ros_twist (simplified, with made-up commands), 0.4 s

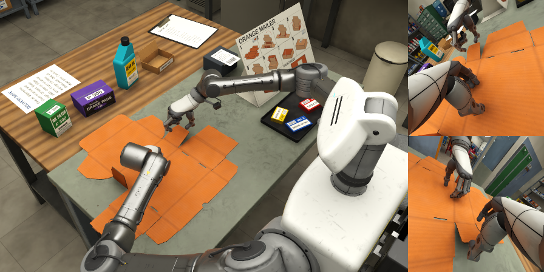R 715 -178 47, 9 16 -98, 46 87 18, 34, tips 14 14 123, 16 81 124, 6 47 80, -11 44 71. L 652 1 18, -2 -1 -100, -57 82 0, 50, tips 13 -17 134, 25 -84 136, 7 -83 135, -11 -85 131. Base. Camera -33 510 1087, 46 -51 -73, -75 -66 -1

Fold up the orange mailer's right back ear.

right_twist: {linear: {x: -0.001, y: 0.104, z: 0.059}, angular: {x: 0.04, y: -0.03, z: -0.02}}
right_gripper: {position: 0.016}
right_thumb: {thumb_x: 0.001, thumb_y: 0.009, thumb_z: -0.003}
right_index: {index_x: 0.000, index_y: 0.000, index_z: 0.000}
right_middle: {middle_x: 0.000, middle_y: 0.000, middle_z: 0.000}
right_ring: {ring_x: 0.000, ring_y: 0.000, ring_z: 0.000}
left_twist: {linear: {x: -0.001, y: 0.000, z: 0.001}, angular: {x: 0.00, y: 0.00, z: 0.00}}
left_gripper: {position: 0.035}
left_thumb: {thumb_x: 0.000, thumb_y: -0.005, thumb_z: -0.002}
left_index: {index_x: -0.003, index_y: -0.002, index_z: 0.000}
left_middle: {middle_x: 0.000, middle_y: -0.003, middle_z: 0.001}
left_ring: {ring_x: 0.000, ring_y: 0.000, ring_z: 0.000}
cmd_vel: {linear: {x: 0.000, y: 0.000}, angular: {z: 0.000}}
